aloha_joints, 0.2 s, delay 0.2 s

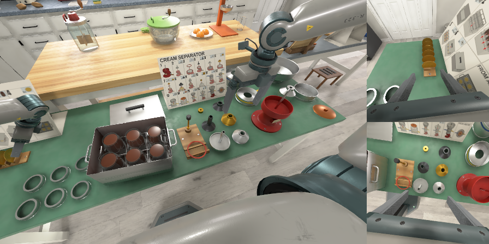R joints -26 124 21 133 -72 63 -127, 421 -363 260, 0 0 -100, 0 -100 0, 128. L joints 95 47 -125 86 -118 91 -40, 634 572 105, -2 72 -70, 100 6 3, 82. Torso joints 695. Base. Camera 126 -24 653, 58 -19 -79, -32 -95 0
[1.659, 0.820, -2.185, 1.509, -2.065, 1.584, -0.692, 0.64, -0.456, 2.165, 0.371, 2.320, -1.262, 1.107, -2.221, 1.00, 0.695, 0.000, 0.000, 0.000]

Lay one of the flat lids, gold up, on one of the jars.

[1.566, 0.827, -2.157, 1.417, -2.153, 1.533, -0.779, 0.64, -0.457, 2.164, 0.370, 2.320, -1.264, 1.107, -2.221, 1.00, 0.696, 0.000, 0.000, 0.000]
